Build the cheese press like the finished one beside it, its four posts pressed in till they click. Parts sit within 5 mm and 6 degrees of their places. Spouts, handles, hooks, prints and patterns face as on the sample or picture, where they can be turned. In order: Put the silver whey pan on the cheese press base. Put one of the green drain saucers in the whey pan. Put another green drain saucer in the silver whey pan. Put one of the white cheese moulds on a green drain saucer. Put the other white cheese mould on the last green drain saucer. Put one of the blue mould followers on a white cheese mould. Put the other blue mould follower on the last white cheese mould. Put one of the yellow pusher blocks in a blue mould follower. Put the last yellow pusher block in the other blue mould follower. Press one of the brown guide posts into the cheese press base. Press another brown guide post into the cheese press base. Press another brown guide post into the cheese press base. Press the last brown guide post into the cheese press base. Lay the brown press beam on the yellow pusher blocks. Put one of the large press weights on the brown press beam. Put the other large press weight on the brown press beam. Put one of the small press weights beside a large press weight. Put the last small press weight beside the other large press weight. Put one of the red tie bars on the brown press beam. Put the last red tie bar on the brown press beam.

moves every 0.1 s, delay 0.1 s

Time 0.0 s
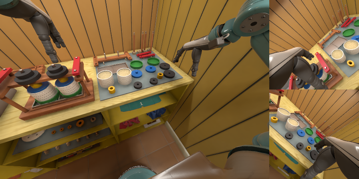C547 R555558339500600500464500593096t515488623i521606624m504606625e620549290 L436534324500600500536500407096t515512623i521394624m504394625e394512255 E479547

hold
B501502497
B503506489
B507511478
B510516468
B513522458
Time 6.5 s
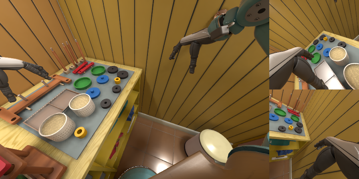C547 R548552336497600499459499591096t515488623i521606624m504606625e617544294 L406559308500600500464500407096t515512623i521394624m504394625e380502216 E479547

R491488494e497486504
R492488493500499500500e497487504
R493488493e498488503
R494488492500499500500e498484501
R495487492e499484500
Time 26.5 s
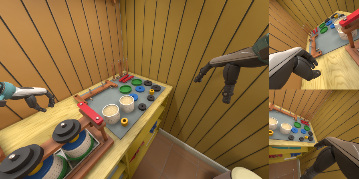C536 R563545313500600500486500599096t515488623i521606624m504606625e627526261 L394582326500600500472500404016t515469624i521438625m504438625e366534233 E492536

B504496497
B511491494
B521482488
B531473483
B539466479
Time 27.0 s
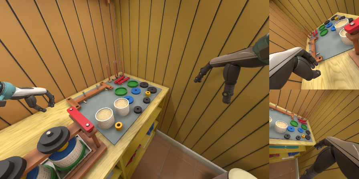C536 R563545314500600500486500599096t515488623i521606624m504606625e628527262 L394582326500600500472501404016t515469624i521438625m504438625e367534234 E492536

B544461476
B546459475
B546459474
B545460475
B541464477
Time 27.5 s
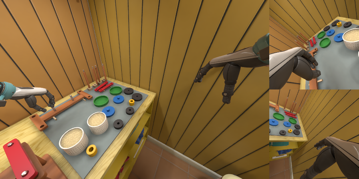C536 R563545313500600500486500599096t515488623i521606624m504606625e628526261 L394582326500600500472500404016t515469624i521438625m504438625e367534234 E492536

B535469481
B528475485
B520483489
B510492494
hold
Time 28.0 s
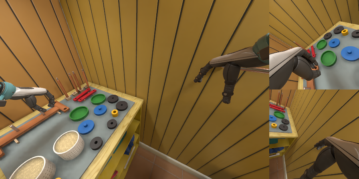C536 R563545313500600500486500599096t515488623i521606624m504606625e627526261 L394582326500600500472500404016t515469624i521438625m504438625e366534233 E492536

hold
hold
hold
hold
hold
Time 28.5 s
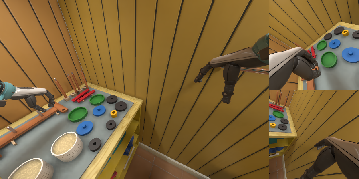C536 R563545313500600500486500599096t515488623i521606624m504606625e628526261 L394582326500600500472500404016t515469624i521438625m504438625e367534234 E492536

hold
hold
L504507502500502500500t500502500i500497500m500497500
L508515504500504500500
L512525506500506500500i500498500m500498500
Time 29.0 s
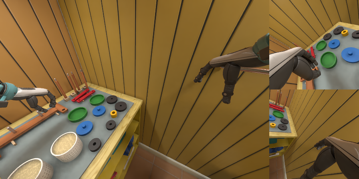C536 R563545313500600500486500599096t515488623i521606624m504606625e628526262 L395584326500600500471500404019t515470624i521436625m504436625e367534234 E492536

L516531507500507500500
L517534508500508500500
L516532508500508500500
L513525506500506500500
L509517504500504500500
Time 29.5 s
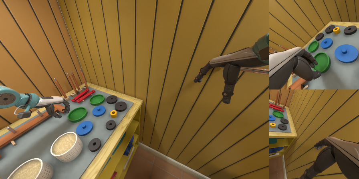C536 R563545313500600500486500599096t515488623i521606624m504606625e628526261 L403600330500600500458500409021t515471624i521435625m504435625e369537242 E492536

L504508502
hold
L500500499
hold
L500500500
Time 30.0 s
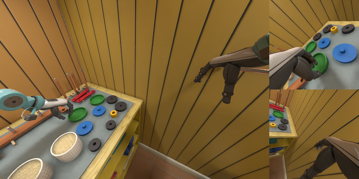C536 R563545313500600500486500599096t515488623i521606624m504606625e628526261 L405603331500600500456500410021t515471624i521435625m504435625e369538244 E492536

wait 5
L499500499
hold
hold
hold
L500509500e501498502
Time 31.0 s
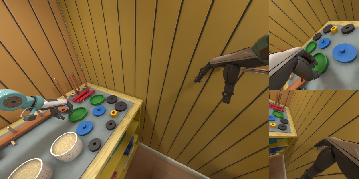C536 R563545313500600500486500599096t515488623i521606624m504606625e628526261 L405603331500600500456500410021t515471624i521435625m504435625e369538244 E492536

L500517500
L500519500
L500518500500501500500t500497500i500503500m500503500
L500515500t500495500i500505500m500505500
L500512500t500495500i500505500m500505500
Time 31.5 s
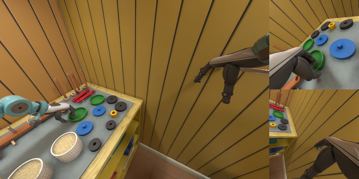C536 R563545314500600500486500599096t515488623i521606624m504606625e628527261 L405612331500600500455500411018t515470624i521437626m504437625e370540246 E492536

L500507500t500495500i500506500m500505500
Lt500496500i500506500m500505500
Lt500496500i500506500m500505500
Lt500496500i500506500m500506500
Lt500499500m500506500
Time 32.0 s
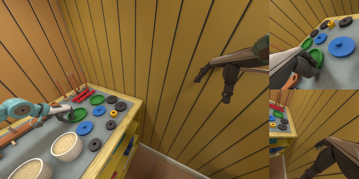C536 R563545314500600500486500599096t515488623i521606624m504606625e628527261 L405614331500600500455500411004t515463625i521445626m504444626e370541247 E492536

Lt501495498i499504498m500501499
Lt501488495i499507496m500502497
Lt502482493i499509495m500503497
Lt502484494
hold
Lm501505498
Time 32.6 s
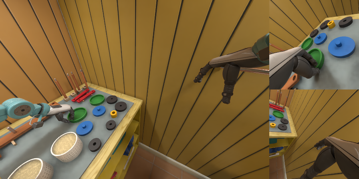C536 R563545314500600500486500599096t515488623i521606624m504606625e628527261 L405614331500600500455500411000t515462624i521447625m504446625e370541247 E492536

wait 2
L500493500
L500485500
L502475499
L505466497
L509456495e498484491
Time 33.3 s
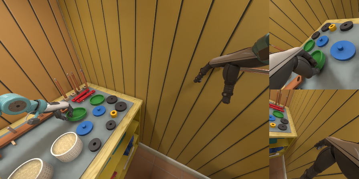C536 R563545314500600500486500599096t515488623i521606624m504606625e628527261 L405606330500600500455500411000t515461623i521446625m505445626e370539245 E492536

L510453493500499500500t501487495
L509460494
L506472496
L503485498
hold
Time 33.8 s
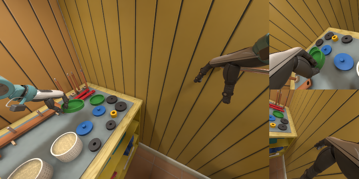C536 R563545313500600500486500599096t515488623i521606624m504606625e628526261 L409587328500600500456500410000t515461623i521446625m505445626e369533241 E492536

hold
hold
B499501504
B497504515
B493507530
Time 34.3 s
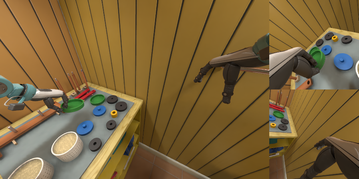C536 R563545313500600500486500599096t515488623i521606624m504606625e628526261 L409586327500600500456500410000t515461623i521446625m505445626e369532242 E492536

L499500499 B490510545
B487512557
Lt501487496m500506497 B485514564
B484515568
B485515567
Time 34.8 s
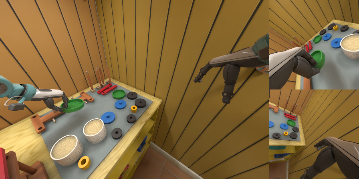C536 R563545313500600500486500599096t515488623i521606624m504606625e630526259 L409586327500600500456500410000t515461624i521446625m505445626e371532245 E492536

L500500500 B486513563
B488511554
B491509542
B494506527
B497503512
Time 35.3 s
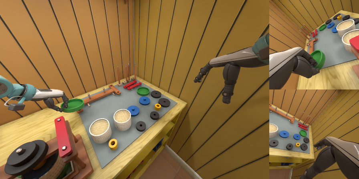C536 R563545314500600500486500599096t515488623i521606624m504606625e629526261 L410586328500600500456500410000t515461624i521446625m505445626e370533243 E492536

B499502509
B498506520
B496511537
B494516551
B493518561
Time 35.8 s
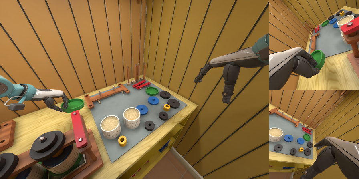C536 R563545314500600500486500599096t515488623i521606624m504606625e630526259 L409586327500600500456500410000t515461624i521446625m505445626e370532244 E492536

B492520567
B491520568
B492519565
B493517558
B494514547
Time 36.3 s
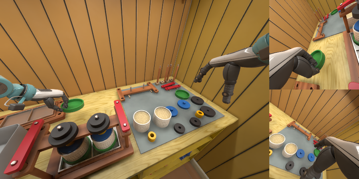C536 R563545314500600500486500599096t515488623i521606624m504606625e630526259 L410586328500600500456500410000t515461624i521446625m505445626e371533245 E492536

B496510532
Li499509497m500507496 B498505516
hold
hold
hold
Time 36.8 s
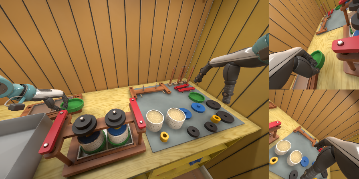C536 R563545313500600500486500599096t515488623i521606624m504606625e627526261 L410586328500600500456500410000t515461624i521446626m504446625e369533241 E492536

hold
hold
Li500511496
hold
hold
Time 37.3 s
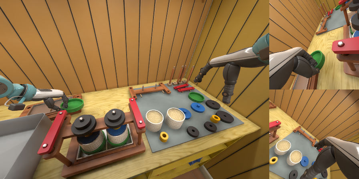C536 R563545313500600500486500599096t515488623i521606624m504606625e628526261 L409586328500600500456500410000t515461624i521446626m504446625e369532241 E492536

R506507506t500503501i500497501m500497500
R514514514t500508501i500492501m500491500
R522522522t500512501i500489501m500488500
R526527527500501500500t500512500i500488500m500488500
R529530529t500511500i500489500m500488500
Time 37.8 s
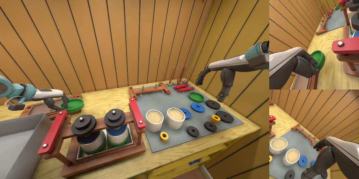C536 R570552320500600500486500599082t515498625i521595626m504596625e629531260 L409586328500600500456500410000t515461624i522446626m504446625e369532241 E492536

R530531530t500512500i500489500m500488500
R530531531t500513500i500489500m500488500
R529531531501501500500t500512500i500489500m500488500
R529531530t500510500i500488500m500488500
R530531530t500509500i500488500m500488500
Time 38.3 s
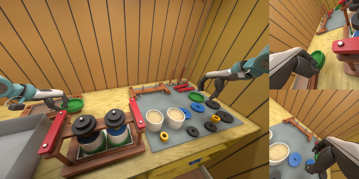C536 R585569337500600499487500599045t515516624i521577626m504577625e631539257 L409586327500600500456500410000t515461624i522446626m504446625e369532241 E492536

R530530530t500509500i500494500m500495500
R529530531501501499500t500508500i500494500m500495500
R529530531t500503499i500495499m500497499
R529531531500501500500t501514496i500487497m500492498
R529531531t500501500i500498500m500499500e493496519
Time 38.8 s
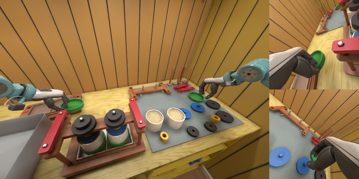C536 R601585353500600500488500599023t515527624i521564625m504566625e630540260 L409586328500600500456500410000t515461624i522446626m504446625e369532241 E492536

R529530531501501500500t501509498i500495499m500498500e490496523
R528528530t499495502i500505501m500502501e488498525
R527528528
R521522523i500505501
R514515517501501500500
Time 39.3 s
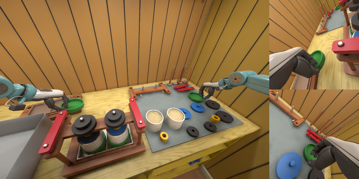C536 R617601368500600499490501599020t515530624i521564625m504565625e625540273 L409587328500600500456500410000t515461624i522446626m504446625e369533241 E492536

R506507509
hold
hold
hold
hold
R500508500
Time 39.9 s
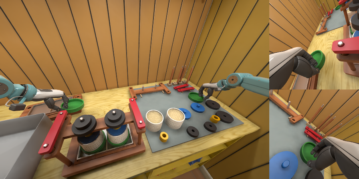C536 R619604372500600500490500600021t515529625i521565625m504565625e622542277 L409587328500600500456500410000t515461624i522446626m504446625e369533241 E492536

R500515500
R500518500
R500517500t500504500i500497500m500497500
R500514500t500507500i500495500m500495500
R500511500i500495500m500495500
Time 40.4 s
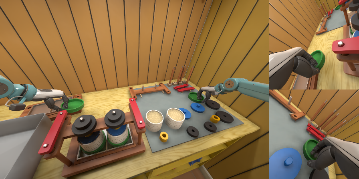C536 R619612371500600500490500600018t515530625i521563625m504563625e621544278 L409587328500600500456500410000t515461624i522446626m504446625e369533241 E492536

R500506500t500506500i500495500m500495500
Rt500505500i500495500m500495500
R500500500t500505500i500495500m500495500
Rt500505500i500494500m500495500
Rt500502500i500498500m500499500
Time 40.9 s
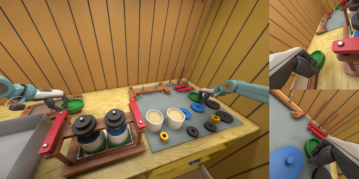C536 R619614372500600500490500600003t515538625i521556626m504556626e621545279 L409587328500600500456500410000t515461624i522446626m504446625e369533241 E492536

Rt501508497i500496498m500498499
Rt502514494i499492496m500496497 Lt502487495m500506497
Rt502517493i499489495m500495497
Ri499490496m500495497
hold
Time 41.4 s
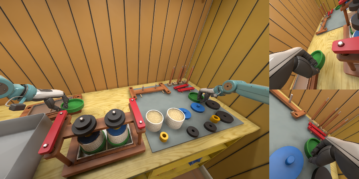C536 R619614371500600500490500600000t515540624i521555625m504555625e621545279 L409587328500600500456500410000t515461624i522446626m504446625e369533241 E492536

hold
R500493500 L491497504
R499485500 L481494510501499499500
R489479497500499500500 L471491516502498498500
R478476492499497499500 L464490519503497498500
R465474487499496499500e507486489 L459494521504497498500
